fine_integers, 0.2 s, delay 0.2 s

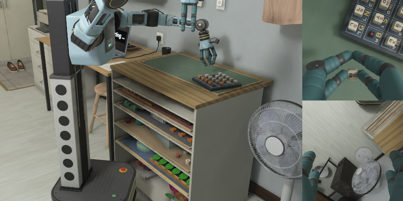R 493 -240 397, 0 0 -100, 0 100 0, 112, tips 19 -66 131, 19 66 131, -19 66 131, -19 -66 131. L 613 341 81, 27 -20 -94, -60 -80 0, 0, tips 19 6 130, 19 -7 130, -19 -15 131, -19 15 131. Base. Camera 524 -1575 636, -12 91 -39, 99 13 1
49292,-24025,39693,4,-31405,25,11170,1858,-6585,13116,1857,6569,13122,-1857,6569,13121,-1857,-6569,13122,61261,34117,8094,28387,-9499,4919,0,1858,606,13016,1857,-718,12992,-1857,-1517,13093,-1857,1503,13120,0,0,0

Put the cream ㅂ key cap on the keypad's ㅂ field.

49307,-24082,39673,3,-31388,-7,11170,1858,-6583,13116,1857,6567,13123,-1857,6567,13123,-1857,-6567,13123,64341,26257,7324,25772,-14110,4598,0,1858,438,12943,1857,-415,12929,-1857,-993,12904,-1857,935,12953,2,-15,0
